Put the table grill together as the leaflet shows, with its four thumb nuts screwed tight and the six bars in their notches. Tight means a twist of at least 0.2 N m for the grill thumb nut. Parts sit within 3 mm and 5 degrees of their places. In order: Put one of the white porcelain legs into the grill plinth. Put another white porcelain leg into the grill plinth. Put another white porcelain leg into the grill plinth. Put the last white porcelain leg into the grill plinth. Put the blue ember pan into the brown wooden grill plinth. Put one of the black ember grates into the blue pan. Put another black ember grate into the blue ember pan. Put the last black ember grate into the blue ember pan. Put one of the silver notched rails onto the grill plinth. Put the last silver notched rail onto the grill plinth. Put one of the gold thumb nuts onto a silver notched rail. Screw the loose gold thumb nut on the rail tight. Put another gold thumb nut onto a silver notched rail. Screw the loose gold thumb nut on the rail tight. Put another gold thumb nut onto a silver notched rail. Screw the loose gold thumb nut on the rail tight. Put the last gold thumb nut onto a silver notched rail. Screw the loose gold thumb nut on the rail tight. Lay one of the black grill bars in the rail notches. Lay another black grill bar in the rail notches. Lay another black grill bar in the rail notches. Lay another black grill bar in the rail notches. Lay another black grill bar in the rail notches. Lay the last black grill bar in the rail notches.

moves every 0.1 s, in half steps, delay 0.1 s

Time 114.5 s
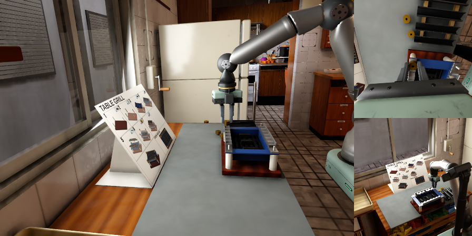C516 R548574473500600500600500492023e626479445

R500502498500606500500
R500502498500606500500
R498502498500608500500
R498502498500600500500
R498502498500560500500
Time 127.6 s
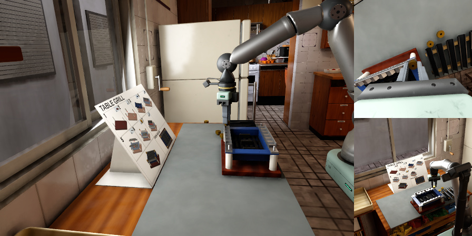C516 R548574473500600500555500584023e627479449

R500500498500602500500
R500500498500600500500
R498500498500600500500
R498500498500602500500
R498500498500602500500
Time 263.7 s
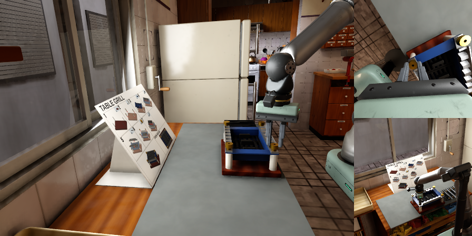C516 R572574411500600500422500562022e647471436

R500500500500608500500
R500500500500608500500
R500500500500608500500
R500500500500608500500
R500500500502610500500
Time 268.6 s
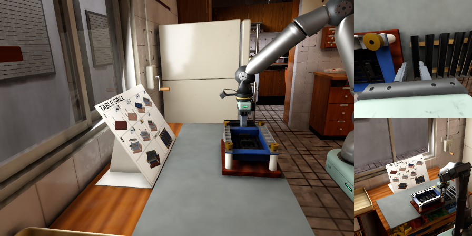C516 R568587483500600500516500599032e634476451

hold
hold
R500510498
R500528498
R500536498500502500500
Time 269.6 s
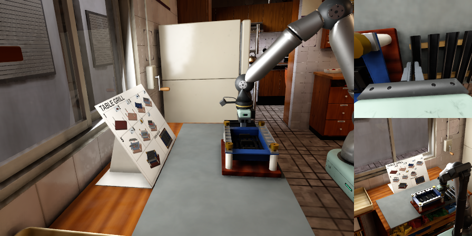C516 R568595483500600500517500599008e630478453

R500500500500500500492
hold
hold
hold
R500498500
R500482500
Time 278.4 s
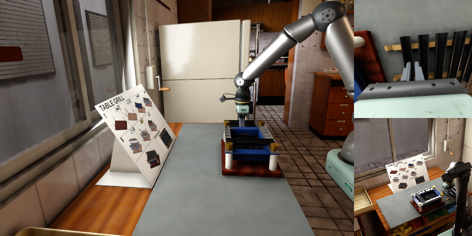C516 R571595498500600500517500599009e629480459

hold
R500500500500498500491
hold
hold
hold
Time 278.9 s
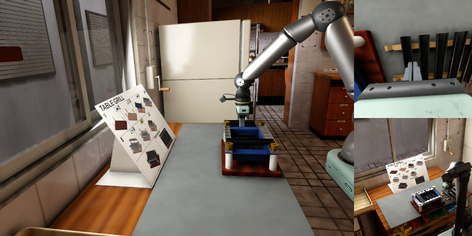C516 R571595498500600500516500599002e629480459

R500490500
R500474500
R500452500
R500432500
R500426500
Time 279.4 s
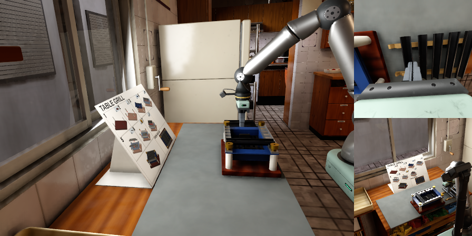C516 R571587498500600500516500599001e632478457

R500436500
R500458500
R500482500
hold
hold
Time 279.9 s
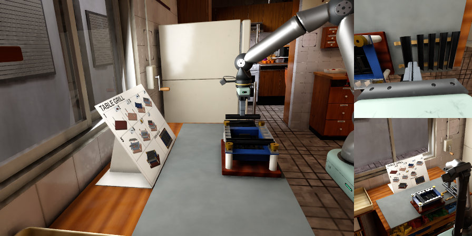C516 R571575498500600500516500599001e638475454

hold
R500478498
R499454494
R496440472
R489440448
R485458421
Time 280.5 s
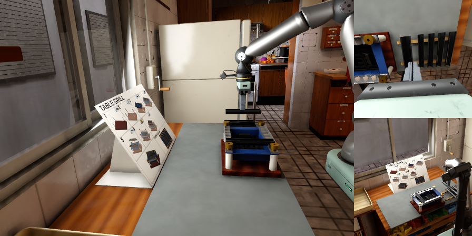C516 R570567496500600500516500599001e641474451

R483484402
R481498393
R479502393
R481504393
R481502393
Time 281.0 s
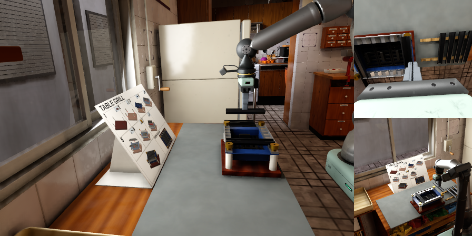C516 R565562469500600500516499599001e646472444

R481502393
R480504395
R480508403
R483514418
R490526451
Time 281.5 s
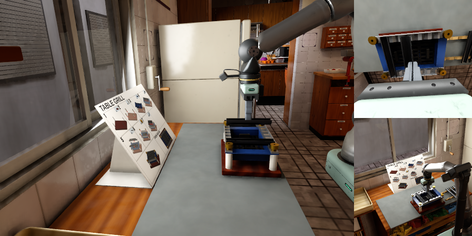C516 R560563440500600500516500599001e644472440

R497532479
R499522494
hold
hold
hold
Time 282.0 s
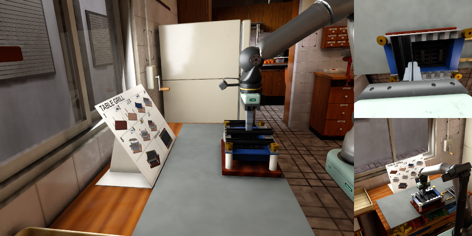C516 R558569433500600500516500599001e641473439

hold
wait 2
R498508500500502500500
R498516500
R500518500
R500516500
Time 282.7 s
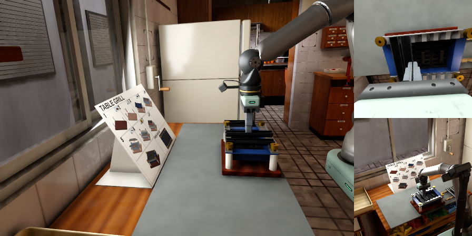C516 R558571433500600500517500599001e640473439

R500516500
R500516500
R500510500
hold
hold
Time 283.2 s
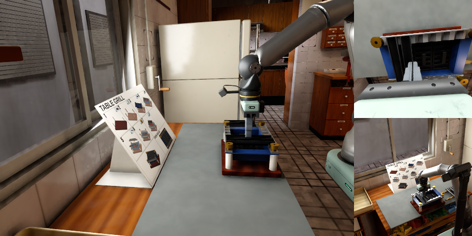C516 R558575433500600500517500599001e638474439

R500500500500500500515
R500500500500500500508
R500496500
R500480500
R502462502
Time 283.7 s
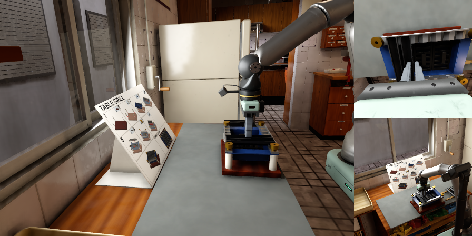C516 R558574433500600500517500599009e638474439

R503452513
R504452528
R509476553
R514502577
R517518592
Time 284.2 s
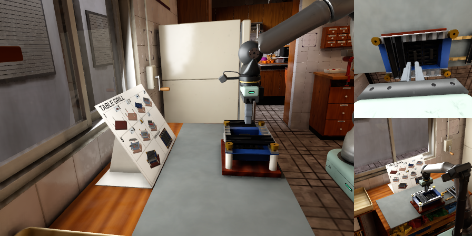C516 R560565442500600500517500599009e643472440

R519522598
R519522600
R517520598
R519522598
R519522598
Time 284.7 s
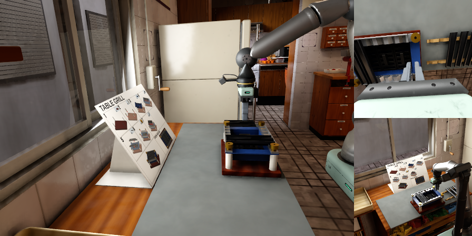C516 R565570469500600500517500599009e643473445

R519522598
R519522600
R519520600
R518522596
R515532581
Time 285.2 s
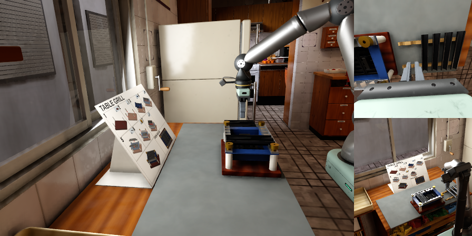C516 R570576497500600500517500599009e638475453

R511540562
R507542534
R503538513
R500524502
hold
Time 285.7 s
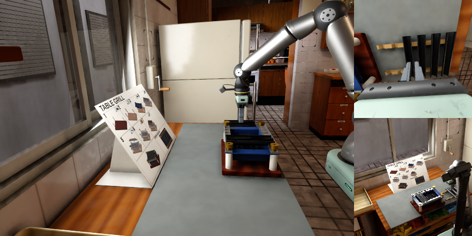C516 R572587509500600500517500599009e631479461

hold
hold
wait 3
R500518498
R502536498
R500538500
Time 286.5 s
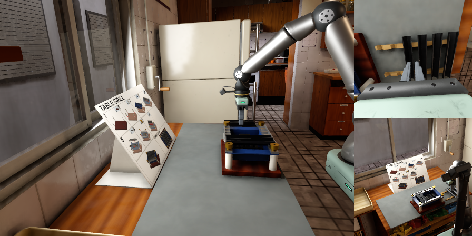C516 R572590508500600500517500599009e630479461

R500530500
R500518498
hold
hold
hold
R500500500500500500491
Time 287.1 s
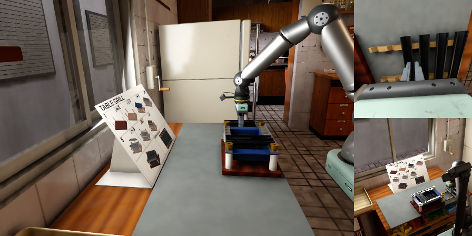C516 R572595508500600500517500599009e628481463

hold
R500500500
hold
R500496500
R500482500
R500464500
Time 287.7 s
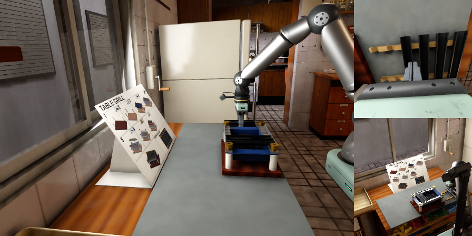C516 R572594508500600500517500599001e628481463

R500442500
R500428500
R500430500
R500444500
R500470500
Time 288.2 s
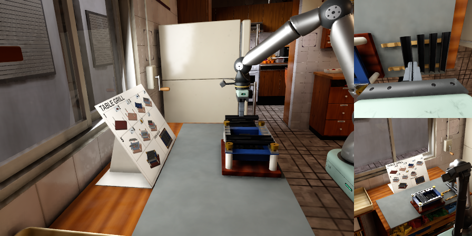C516 R572578508500600500517500599001e634477459

R500492500
hold
hold
R500480498
R499460494
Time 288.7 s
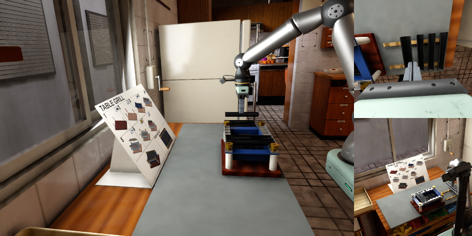C516 R573575508501600500517500599001e636477458

R497446479
R491442459
R487458431
R485480413
R482492404
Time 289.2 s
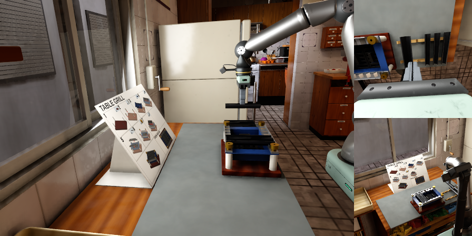C516 R570563496500600500517500599001e642474452

R482498404
R483500402
R481500402
R481500402
R482500404
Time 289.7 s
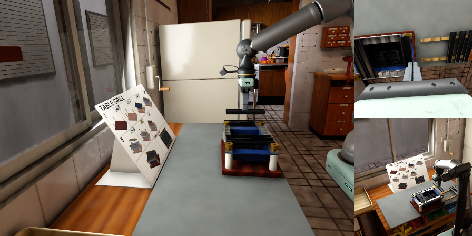C516 R565562469500600500517500599001e646472445

R482498404
R482500404
R484510416
R488520436
R494528464
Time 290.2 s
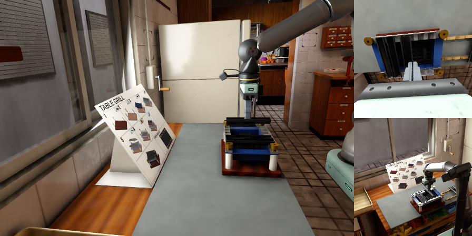C516 R560564444500600500517500599001e645472441

R497532485
R499520496
hold
hold
hold
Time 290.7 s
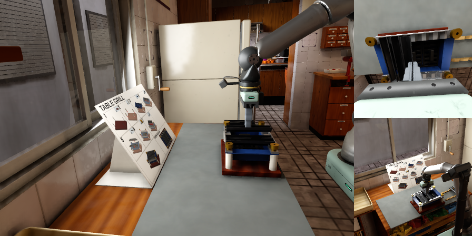C516 R560569441500600500517500599001e642473440

hold
hold
R500500500
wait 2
R500508500
R498514502
R498518502
R500518500
R500518500
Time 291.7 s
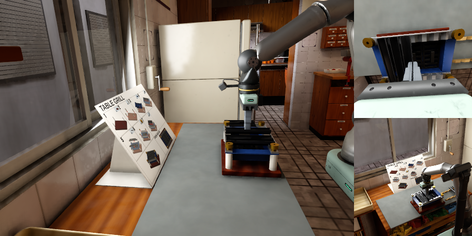C516 R560572441500600500517500599001e640473441

R500516500
R500508500
hold
hold
R500500500500500500515
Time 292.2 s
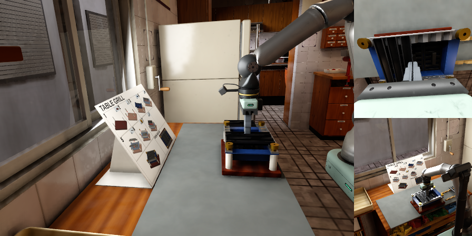C516 R560575441500600500517500599001e639473441

R500500500500500500508
hold
hold
R500490500
R500470500
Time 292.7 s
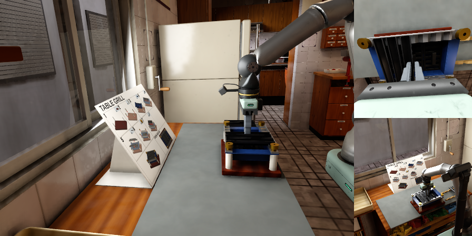C516 R560575441500600500517500599009e639473441

R501456506
R504450517
R508466539
R512494564
R514514585
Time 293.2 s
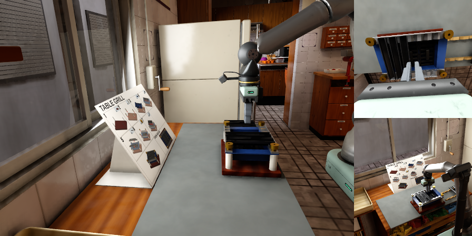C516 R560565445500600500517500599009e644472441

R516522594
R520526597
R519526598
R517526598
R517526598
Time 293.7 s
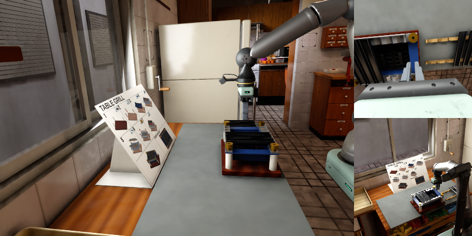C516 R565570471500600500517500599009e643473446

R517526598
R520526597
R519526598
R518526596
R516526594
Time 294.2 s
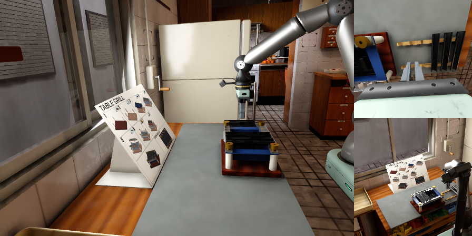C516 R570578498500600500517500599009e636476455

R515524587
R512526566
R506532536
R503526513
R502512502
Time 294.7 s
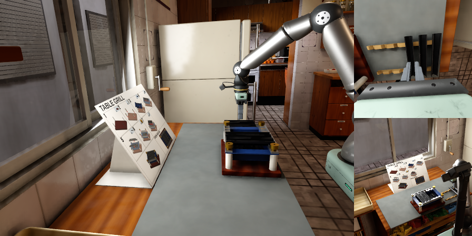C516 R574586518500600500517500599009e630481465

hold
hold
hold
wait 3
R500518500
R500534500
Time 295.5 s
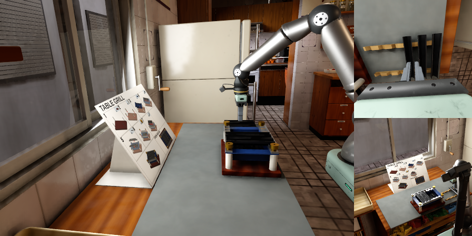C516 R574587518500600500517500599009e630481465

R500538500
R502530500
R502516500
R500504500
hold
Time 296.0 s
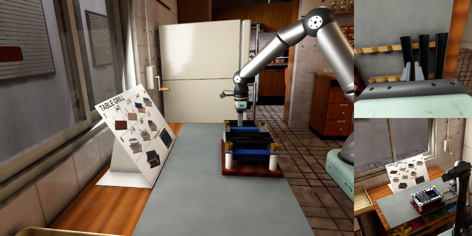C516 R574595518500600500517500599009e627483468

hold
R500500500500500500491
hold
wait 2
R500498500
R500484500
